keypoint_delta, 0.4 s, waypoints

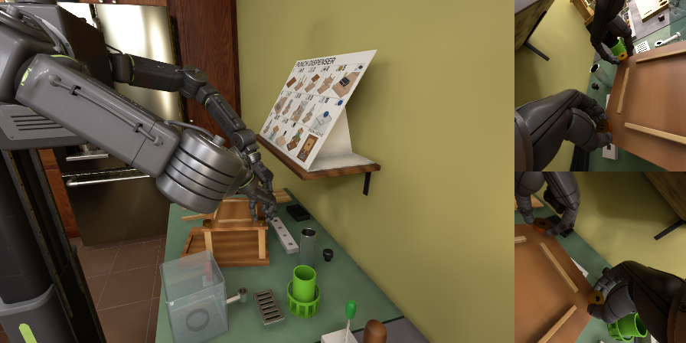R 5 392 641, -8 100 -2, 96 8 26, 18, tips 13 22 104, 20 52 105, 6 53 105, -8 36 47, -18 35 42. L 2 392 795, -6 100 6, -77 -9 64, 18, tips 12 -22 104, 20 -52 105, 5 -54 105, -8 -36 47, -18 -35 43. Base. Camera 549, -1 36 93, 100 2 0

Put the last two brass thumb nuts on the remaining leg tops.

R500500500512500504488498497t500499500i500501500m500501500r500499501l500500500 L500500500509501492489499508t500501500i500499500m500499500r500500500l500500500 B500500500
